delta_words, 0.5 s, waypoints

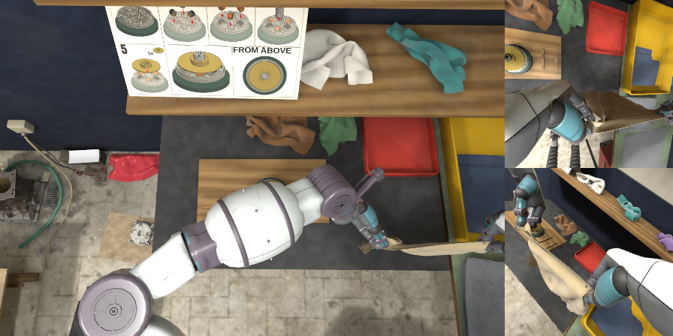R 574 888 50, -2 98 -18, -30 16 94, 0, tips 17 49 154, 28 63 155, 6 62 155. L 318 888 53, 65 33 -68, 0 -90 -43, 0, tips 21 -54 150, 30 -68 154, 6 -67 153. Base. Camera 1209, 0 97 26, 100 0 0

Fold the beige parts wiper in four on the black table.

R right 1 near 54 tipnear 11 ccw 12 tipleft 3t507525491i500483493m501491496 L right 1 near 55 tipnear 5 cw 4 tipleft 2t503487495i499511496m500502499 B500500500
